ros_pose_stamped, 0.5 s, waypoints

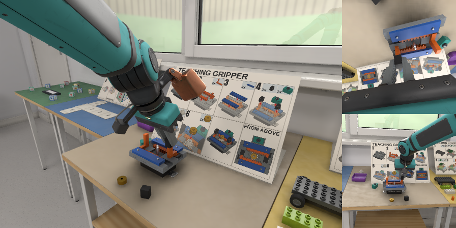R 531 -78 107, 42 -22 -88, 47 88 0, 16. Camera 78 -177 351, 92 19 -35, 20 -98 -1
pose: {position: {x: 0.5313, y: -0.0777, z: 0.1070}, orientation: {x: 0.232, y: 0.942, z: -0.060, w: 0.235}}
gripper: {position: 0.0161}

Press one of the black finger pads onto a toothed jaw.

pose: {position: {x: 0.5311, y: -0.0784, z: 0.0893}, orientation: {x: 0.232, y: 0.942, z: -0.060, w: 0.235}}
gripper: {position: 0.0000}
